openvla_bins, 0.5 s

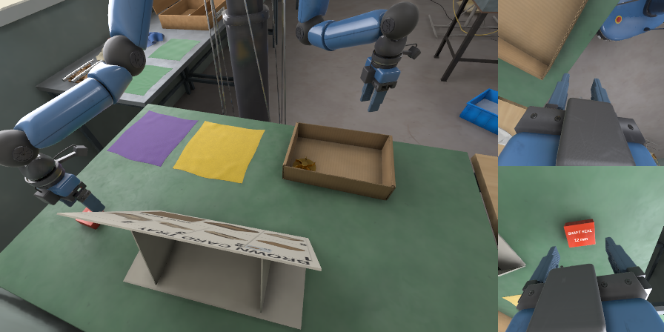R -452 106 637, 9 63 77, -95 -18 26, 90. L 370 -196 710, 9 63 77, -11 -76 64, 44. Base. Camera 578, -9 -64 -76

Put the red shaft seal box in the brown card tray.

126 158 152 128 132 132 243 128 128 128 128 128 128 119 128 128 128
